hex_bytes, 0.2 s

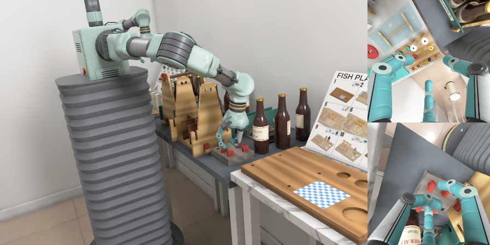R 130 462 1052, -16 98 11, -40 -17 90, 33, tips 0 17 120, 24 14 147, -25 15 147. L -222 189 1796, 1 100 -2, 43 -3 -90, 63, tips 0 39 147, 34 -20 147, -34 -20 147. Base. Camera 538, -4 31 95, 99 11 0

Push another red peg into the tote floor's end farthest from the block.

7E97EC88F800800800C378007EC7F78008008008008008008008008008008008008F9800800800800800800800800800800800800
